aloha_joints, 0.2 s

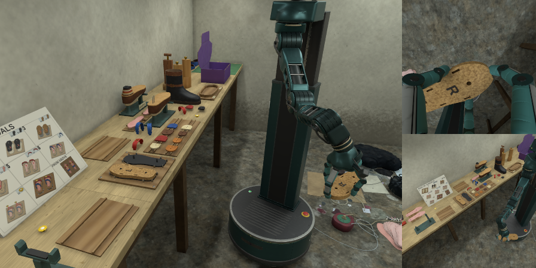R joints -35 51 53 37 -89 115, 509 386 891, 0 -1 -100, 27 -96 0, 85, tips 0 -51 152, 44 26 152, -44 25 152. Torso joints 642. Base. Camera 1393 479 1465, -72 -54 -44, -60 80 0
[-0.616, 0.894, 0.930, 0.647, -1.555, 1.999, 0.58, 0.000, -0.051, 0.152, 0.044, 0.026, 0.152, -0.044, 0.025, 0.152, 0.642, 0.000, 0.000, 0.000]

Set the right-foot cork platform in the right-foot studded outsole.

[-0.614, 0.893, 0.932, 0.650, -1.557, 1.998, 0.48, 0.000, -0.038, 0.151, 0.030, 0.014, 0.150, -0.029, 0.010, 0.149, 0.642, 0.017, -0.001, -0.077]
